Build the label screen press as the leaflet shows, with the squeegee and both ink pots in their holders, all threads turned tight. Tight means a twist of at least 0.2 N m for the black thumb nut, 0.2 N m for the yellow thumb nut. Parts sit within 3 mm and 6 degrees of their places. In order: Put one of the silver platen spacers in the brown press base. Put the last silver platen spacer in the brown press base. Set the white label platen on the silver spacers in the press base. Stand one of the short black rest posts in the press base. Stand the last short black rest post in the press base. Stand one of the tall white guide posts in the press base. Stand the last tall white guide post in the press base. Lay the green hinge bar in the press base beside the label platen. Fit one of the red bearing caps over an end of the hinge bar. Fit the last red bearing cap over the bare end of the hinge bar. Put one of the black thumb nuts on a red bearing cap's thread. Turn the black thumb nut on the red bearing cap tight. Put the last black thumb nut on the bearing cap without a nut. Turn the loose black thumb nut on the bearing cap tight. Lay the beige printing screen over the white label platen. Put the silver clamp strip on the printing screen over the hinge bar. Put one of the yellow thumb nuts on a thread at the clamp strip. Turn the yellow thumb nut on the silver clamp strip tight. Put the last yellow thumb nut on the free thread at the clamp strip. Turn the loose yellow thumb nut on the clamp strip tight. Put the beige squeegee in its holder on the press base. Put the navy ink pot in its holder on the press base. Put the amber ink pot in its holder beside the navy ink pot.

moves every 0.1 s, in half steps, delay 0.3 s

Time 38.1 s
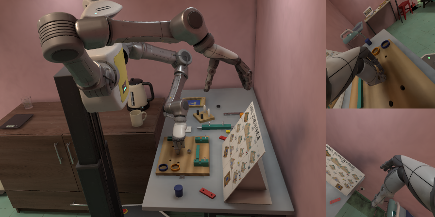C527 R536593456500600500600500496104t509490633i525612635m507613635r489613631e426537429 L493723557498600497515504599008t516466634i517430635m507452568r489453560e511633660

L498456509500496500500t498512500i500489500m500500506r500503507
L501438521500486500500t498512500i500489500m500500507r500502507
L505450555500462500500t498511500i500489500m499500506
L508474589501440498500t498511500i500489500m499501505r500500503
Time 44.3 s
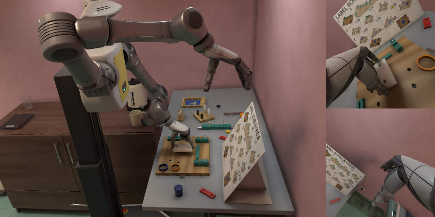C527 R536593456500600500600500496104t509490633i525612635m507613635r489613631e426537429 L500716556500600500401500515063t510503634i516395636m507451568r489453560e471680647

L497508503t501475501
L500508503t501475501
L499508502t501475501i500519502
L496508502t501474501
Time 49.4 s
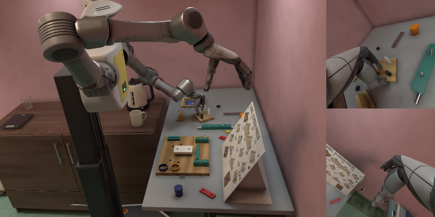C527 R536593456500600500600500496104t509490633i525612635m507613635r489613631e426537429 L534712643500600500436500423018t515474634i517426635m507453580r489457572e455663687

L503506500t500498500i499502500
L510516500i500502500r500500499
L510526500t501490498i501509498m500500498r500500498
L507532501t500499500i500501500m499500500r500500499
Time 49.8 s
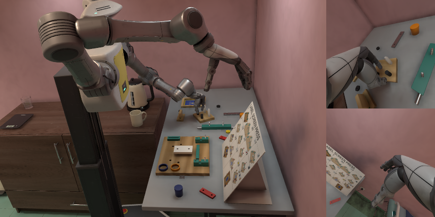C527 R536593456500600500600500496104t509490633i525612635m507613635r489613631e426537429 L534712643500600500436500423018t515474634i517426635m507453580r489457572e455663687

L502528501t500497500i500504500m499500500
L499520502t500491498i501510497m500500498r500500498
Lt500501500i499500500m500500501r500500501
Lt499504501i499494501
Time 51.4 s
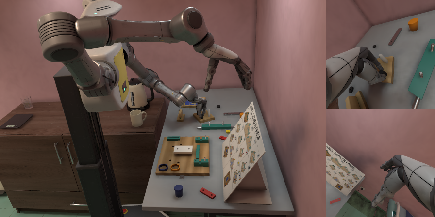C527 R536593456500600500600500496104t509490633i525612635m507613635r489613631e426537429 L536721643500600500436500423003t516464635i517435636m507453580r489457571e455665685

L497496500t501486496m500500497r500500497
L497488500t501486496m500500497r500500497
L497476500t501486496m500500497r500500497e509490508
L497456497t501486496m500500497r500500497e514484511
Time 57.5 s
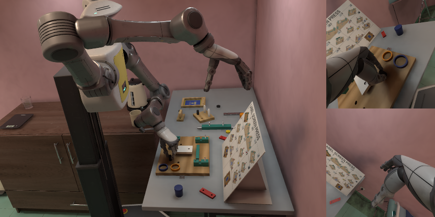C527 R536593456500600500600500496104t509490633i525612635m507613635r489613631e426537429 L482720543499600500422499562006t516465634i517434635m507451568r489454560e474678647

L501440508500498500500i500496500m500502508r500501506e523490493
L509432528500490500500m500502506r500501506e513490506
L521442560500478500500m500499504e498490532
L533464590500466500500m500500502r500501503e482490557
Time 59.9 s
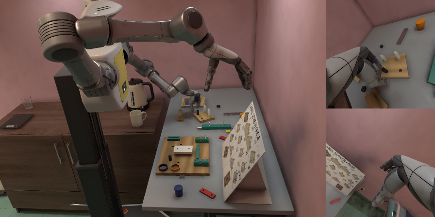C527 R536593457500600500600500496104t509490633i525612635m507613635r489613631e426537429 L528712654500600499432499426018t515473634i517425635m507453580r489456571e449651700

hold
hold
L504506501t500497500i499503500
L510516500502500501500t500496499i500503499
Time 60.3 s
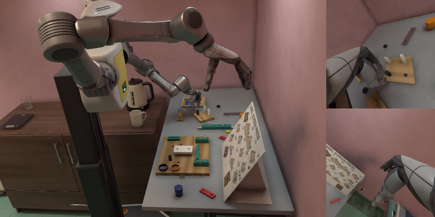C527 R536593456500600500600500496104t509490633i525612635m507613635r489613631e426537429 L529712657500600499436500423018t515473634i517425635m507453580r489456571e449651700

L510526500t500499500i500501500
L507532501t500499500i500501500
L502528501t500495499i500506499m500500498r500500499
L497520500t500499500i500501500m499500500r499500500
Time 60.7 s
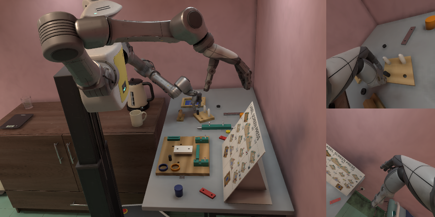C527 R536593456500600500600500496104t509490633i525612635m507613635r489613631e426537429 L531715657500600500436500423014t515470634i517428635m507453580r489456571e450652699

Lt500496499i500503499r500500499
Lt500502501i500498501m500500501r500500501
hold
hold
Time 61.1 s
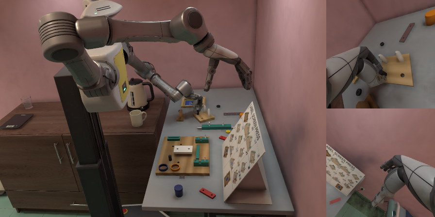C527 R536593456500600500600500496104t509490633i525612635m507613635r489613631e426537429 L531721658499600500436500423010t516468633i517430635m507453579r489456571e450655697

Lt500499500i499501500
Lt501495500i500505500
Li500505500
Lt501496500i501506500
Lt501496500i501506500
Lt501496500i501506500
Lt500498499i500504499
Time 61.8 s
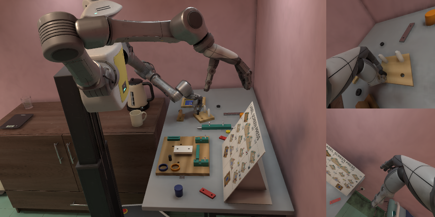C527 R536593456500600500600500496104t509490633i525612635m507613635r489613631e426537429 L531721658500600500436500423007t516466634i517432636m507453580r489456572e450655697

Lt501492498i501508497m500500498r500500498
Lt501487496i502513495m500500496r500500497
Lt501485495i502513495r500500497
Lt501484495i502514495m500500497r500500497
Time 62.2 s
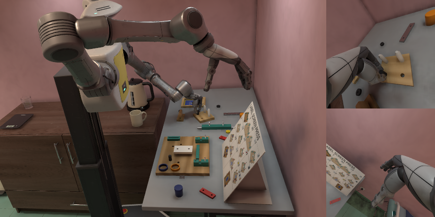C527 R536593456500600500600500496104t509490633i525612635m507613635r489613631e426537429 L531721658500600500436500423004t516465635i517436636m507453580r489456572e450655697

L497488500t501485495m500500497r500500497
L497474500500502500500t501485495m500500497r500500497e507486508
L495452496500506500500t501485495m500500497r500500497e509474515
L492434488500512500500t501486496m500500497r500499497e507468521
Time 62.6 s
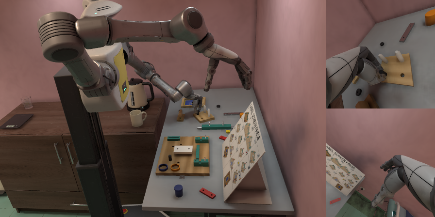C527 R536593456500600500600500496104t509490633i525612635m507613635r489613631e426537429 L531721658500600500436500423002t516463634i517437635m507453576r489456568e450655697

L482434468500534500500t501486496m500500497r500499497e499460527
L471448446500558500500t501486495m500500497r500499497e492454532
L463470434500570500500t501485495m500500497e488454531
L460490429499576502500t501485495m500499497r500499498
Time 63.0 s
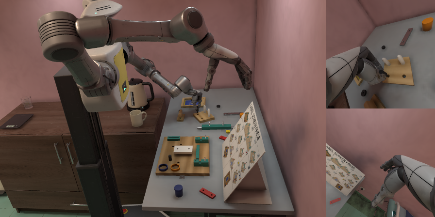C527 R536593456500600500600500496104t509490633i525612635m507613635r489613631e426537429 L531711656500600500432500427002t516463634i517437635m507452572r489456564e451650700

L459500426497578500500t501485496r500498499
L459502426497578500500t501486496
L460502429497578500500t501485495e505464517
L460504429497578500500t501485495e516464513
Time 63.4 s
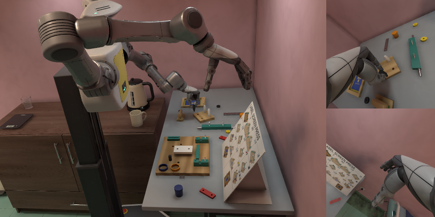C527 R536593456500600500600500496104t509490633i525612635m507613635r489613631e426537429 L524704643500600501405500468002t516463634i517437635m507452568r489455561e448641706

L459504426499578502500t501485495
L461502427499578502500t501486495
L461502427496580502500t501486495
L461502427496580502500t501486495
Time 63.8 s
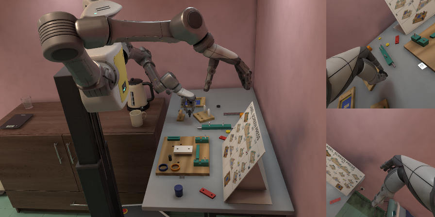C527 R536593456500600500600500496104t509490633i525612635m507613635r489613631e426537429 L515705627500600501403500525003t516463634i517437635m507451568r489453560e449634709

L461502427499578502500t501485496
L461502427499578502500t501485496
L459500426499578502500t501485496e611460461
L461500427499578502500t501485495e624456445
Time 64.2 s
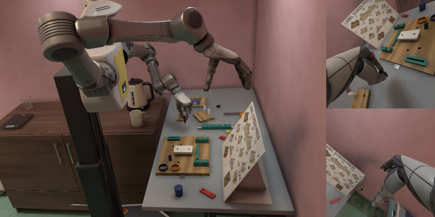C527 R536593456500600500600500496104t509490633i525612635m507613635r489613631e426537429 L507705611501600501434500575003t516463634i517437635m507451568r489453560e459629708

L462500426499580502500t501485495
L461502425500578503500t501485495
L459502426500578503500t501486495
L461506430500576503500t501486495
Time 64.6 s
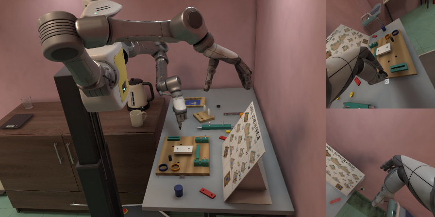C527 R536593456500600500600500496104t509490633i525612635m507613635r489613631e426537429 L498706596501600501486500599003t516463634i517437635m507451568r489453560e480623700

L468520441500564503500t501486495
L475532457502548501500t501485495
L485530477502528501500t501485495
L492520494t501486496
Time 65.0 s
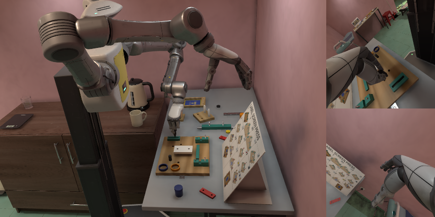C527 R537593456500600500600500496104t509490633i525612635m507613635r489613631e426537429 L490707580501600500543500590003t516463634i517437636m507451568r489453560e509612677

Lt501486496
Lt501485495
Lt501485495
Lt501485495
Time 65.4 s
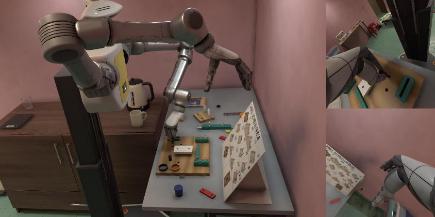C527 R537593456500600500600500496104t509490633i525612635m507613635r489613631e426537429 L487713573500600501562500578003t516463634i517437636m507451568r489453560e519609659

Lt501486495
L499500502t501486495
L497502503t501486495
L496504502t501485496
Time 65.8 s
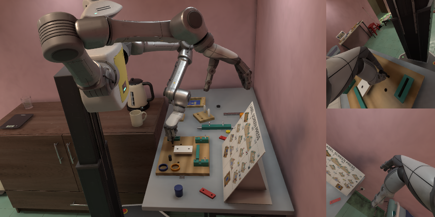C527 R536593456500600500600500496104t509490633i525612635m507613635r489613631e426537429 L487713574500600500562500578003t516463634i517437636m507451568r489453560e519609659

L497508500t501485496
L498510499501500498500t500485496
L497510500t501485495
L497508500t500485495
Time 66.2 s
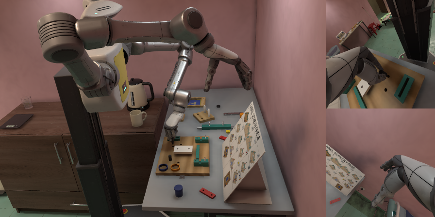C527 R536593456500600500600500496104t509490633i525612635m507613635r489613631e426537429 L487714574500600500562500578003t516463634i517437635m507451568r489453560e519610659

L496508502t500485495
L496510502t500486495
L497510503t500486495
L499510502t500486495
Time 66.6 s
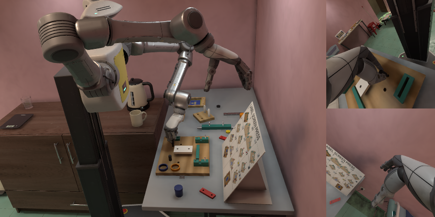C527 R536593456500600500600500496104t509490633i525612635m507613635r489613631e426537429 L487716573500600501562499578003t516463634i517437636m507451568r489453560e519612658

L499508502t500485495
L497508500t500485495
L496510502t500485495
L497510503t500486496
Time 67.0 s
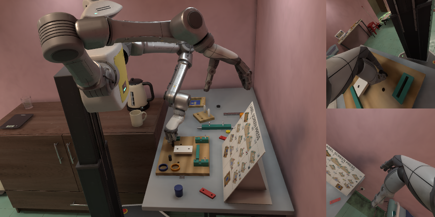C527 R536593456500600500600500496104t509490633i525612635m507613635r489613631e426537429 L487719573500600501562499578003t516463634i517437635m507451568r489453560e519614658

Lt500486496
L499502502t500486496
Lt500485495
Lt500485495
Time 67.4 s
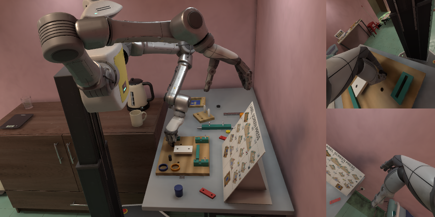C527 R536593456500600500600500496104t509490633i525612635m507613635r489613631e426537429 L487721573500600501562499578003t516463634i517437635m507451568r489453560e518615657

Lt500485495
Lt500493498i501507498
L497500500t500501500i500501500
Li500499500
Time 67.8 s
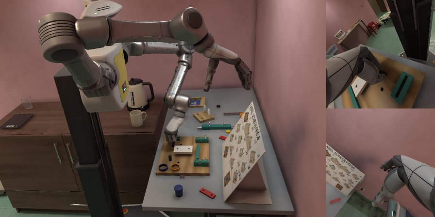C527 R536593456500600500600500496104t509490633i525612635m507613635r489613631e426537429 L487721573500600501562499578003t516463634i517437635m507451568r489453560e518615657

L499498502
Lt500500499i500499500
L497496503t500501500i500499500
L496492502t499505500i499495500m500500501
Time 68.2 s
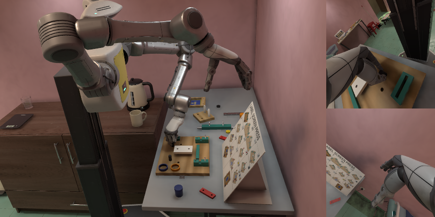C527 R536593456500600500600500496104t509490633i525612635m507613635r489613631e426537429 L487721573500600501562499578006t516466634i517436636m507451568r489453560e518615657

L496484502t499508500i499490499m500500502r500502505
L499466504500498500500i499491500m500501508r500503507
L502442507500496500500i500495500m500501505r500503507
L516432525500482500500t500501500m499501507r500501506
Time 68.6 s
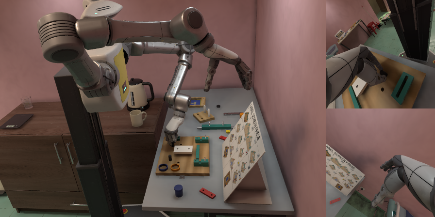C527 R536593456500600500600500496104t509490633i525612635m507613635r489613631e426537429 L487720573500600501562499578010t515469634i517432636m507451568r489453561e518615658

L535438552500462500500m499500506
L554458574500444500500
L567484592499430502500r500500501
L572500602498424499500
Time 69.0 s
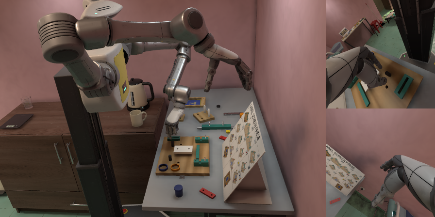C527 R537593456500600500600500496104t509490633i525612635m507613635r489613631e426537429 L490707577500600501554499584018t515474634i516425635m507453576r489457570e517608664

L574506603498422499500m500500501
L575506604500422500500
L577506603501422498500
L575506601500422497500
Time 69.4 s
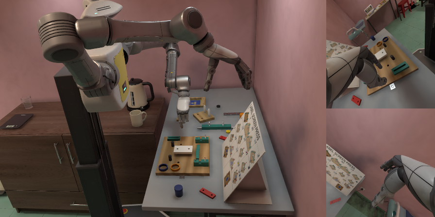C527 R536593457500600500600500496104t509490633i525612635m507613635r489613631e426537429 L505704596499600501505499600018t515474634i517425636m506453579r489457571e497608691

L575506601500422497500
L575506601501422498500
L575506601501422498500
L573504600501424496500
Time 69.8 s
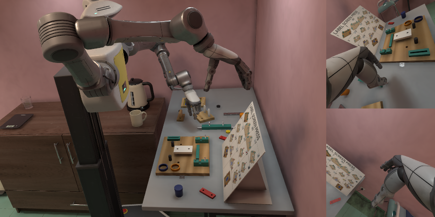C527 R536593456500600500600500496104t509490633i525612635m507613635r489613631e426537429 L522705617498600500449499586018t515474634i517425635m506453580r489457571e474613706

L572504596501424496500e473532502
L559504580503436497500e488528496
L540504555503456497500
L522502533501474498500
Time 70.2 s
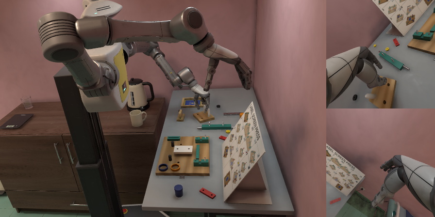C527 R536593457500600500600500496104t509490633i525612635m507613635r489613631e426537429 L538706639499600499411499545018t515474634i517425635m506453580r489457571e462620710

hold
hold
hold
L501506496t500499500i500502500
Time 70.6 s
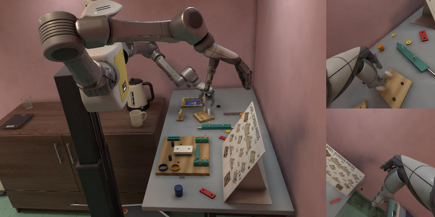C527 R537593457500600500600500496104t509490633i525612635m507613635r489613631e426537429 L547706649500600499402500518018t515474634i517425635m506453580r489457571e460624710

L503512493t500500501i500501500
L505522491t500495499i500505499m500500499r500500499
L505528491t500499500i499502500m500500501r500500501
L501532496t500498500i500501500m500500501r500500501
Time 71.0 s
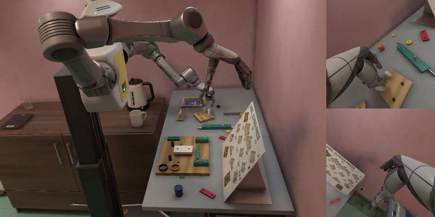C527 R536593457500600500600500496104t509490633i525612635m507613635r489613631e426537429 L547707649500600500402500518018t515473634i517426636m506453580r489457571e460625709

L498530499501500498500t500495499i500505499m500500499r500500499
L497522500t500500501i500501500m500499500r500500499
L497514500t500498500i500502500
Lt500502501i500498501m500500501r500500501
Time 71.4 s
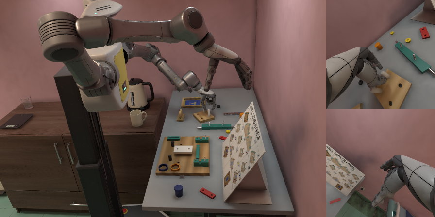C527 R537593456500600500600500496104t509490633i525612635m507613635r489613631e426537429 L548714647500600500402500518014t515471634i517427635m507453580r489457572e461630707

Lt500501500
L498498499
hold
Lt501497500i500503500
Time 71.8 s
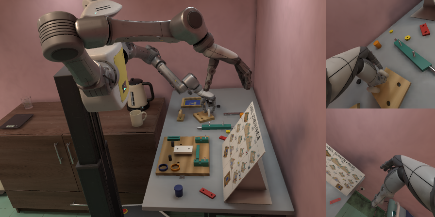C527 R536593457500600500600500496104t509490633i525612635m507613635r489613631e426537429 L548717647500600500402500518013t515470634i517428636m507453580r489457571e461633706

Lt501494500i500506500
Li500507500
Lt501495500i500507500
Lt501496500i501507500
Lt500499499i500503499
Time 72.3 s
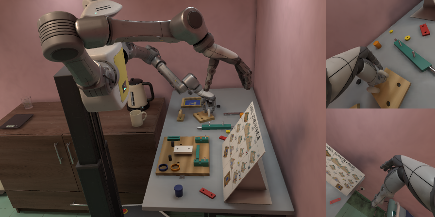C527 R536593456500600500600500496104t509490633i525612635m507613635r489613631e426537429 L548717647500600500402500518008t516467634i517432636m507453580r489457571e461633706

Lt500494498i501508497m500500499r500500499
Lt501488496i502512495m500500496r500500497
Lt501484495i502514495
L497488500t501484495m500500497r500500497
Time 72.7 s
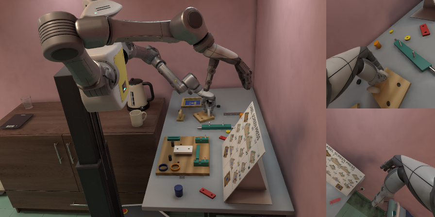C527 R536593456500600500600500496104t509490633i525612635m507613635r489613631e426537429 L548717647500600500402500518004t516465634i517436636m507453580r489457571e461633706

L497476500t501485495m500500497r500500497
L497456497t501485495m500500497r500500497
L492438491500506500500t501485495m500500497r500500497
L479434472500520500500t501486496m500500497r500499497e512440517
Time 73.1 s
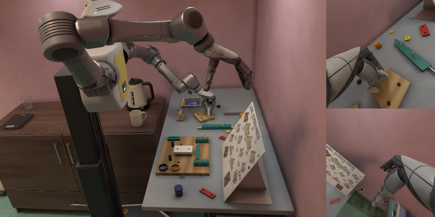C527 R537593457500600500600500496104t509490633i525612635m507613635r489613631e426537429 L548715647500600500402500518003t516464634i517438635m507453576r489456568e461633706

L463442450500536500500t501486496m500500497r500499497e514440514
L448464427500552503500t501486496m500500497r500499497e516460505
L438488414500564503500t501486496m500500497e522476498
L434500406499570502500t501486496m500500497r500499498e533484491
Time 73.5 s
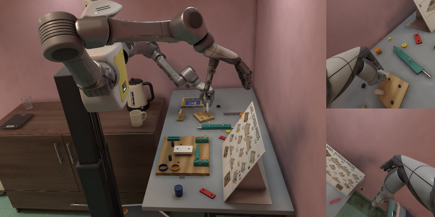C527 R536593457500600500600500496104t509490633i525612635m507613635r489613631e426537429 L545703643501600500404501528003t516464634i517437636m507452572r489456564e462624709

L433504405499570502500t501486496m500499498e543488485
L433504405499570502500t501486495r500498499e557486477
L431504404499570502500t501486495e569480471
L433502405499568502500t501486495
